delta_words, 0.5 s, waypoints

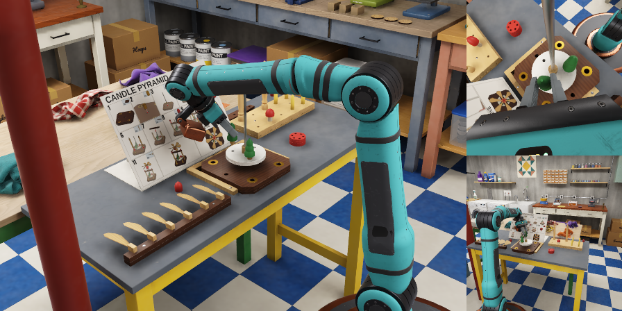R -27 768 1550, 59 79 18, 29 0 -96, 25. Base. Camera 904, -1 48 88, 100 3 0

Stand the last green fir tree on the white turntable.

R right 1 down 19 near 1 close 24 B500500500
